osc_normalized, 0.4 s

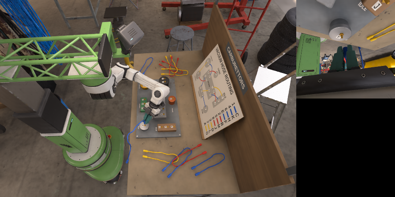R 513 -4 108, -44 -45 -78, 71 -70 1, 12. Base. Camera 592 -493 1125, -5 55 -84, 100 0 -7

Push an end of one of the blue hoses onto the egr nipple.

[-0.010, 0.010, -0.098, 0.000, 0.000, 0.000, 1.00, 0.000, 0.000, 0.000]
